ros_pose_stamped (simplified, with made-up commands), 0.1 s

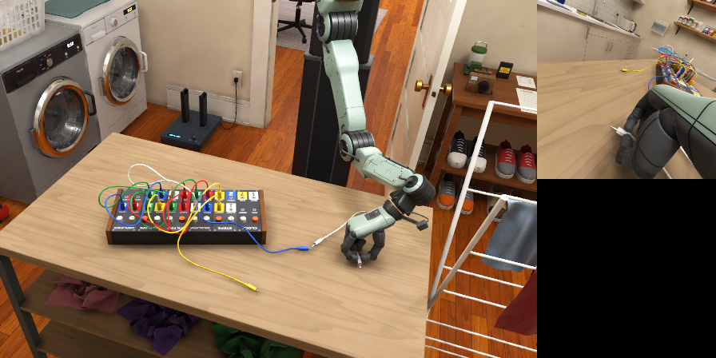R 679 240 12, 26 -4 -97, 35 -93 13, 0, tips 22 41 128, 25 66 131, 8 53 85, -14 49 76. Base. Camera 1662 220 993, -77 -20 -60, -30 95 6
pose: {position: {x: 0.6792, y: 0.2396, z: 0.0121}, orientation: {x: 0.974, y: 0.186, z: 0.124, w: 0.042}}
gripper: {position: 0.0000}
thumb: {thumb_x: 0.0219, thumb_y: 0.0412, thumb_z: 0.1280}
index: {index_x: 0.0247, index_y: 0.0661, index_z: 0.1307}
middle: {middle_x: 0.0082, middle_y: 0.0527, middle_z: 0.0855}
ring: {ring_x: -0.0136, ring_y: 0.0486, ring_z: 0.0759}
base: {forward: 0.0000, left: 0.0000, turn_left: 0.000}

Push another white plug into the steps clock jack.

pose: {position: {x: 0.6764, y: 0.2367, z: 0.0534}, orientation: {x: 0.970, y: 0.183, z: 0.158, w: 0.035}}
thumb: {thumb_x: 0.0229, thumb_y: 0.0457, thumb_z: 0.1270}
index: {index_x: 0.0257, index_y: 0.0616, index_z: 0.1287}
middle: {middle_x: 0.0081, middle_y: 0.0527, middle_z: 0.0854}
ring: {ring_x: -0.0136, ring_y: 0.0486, ring_z: 0.0758}
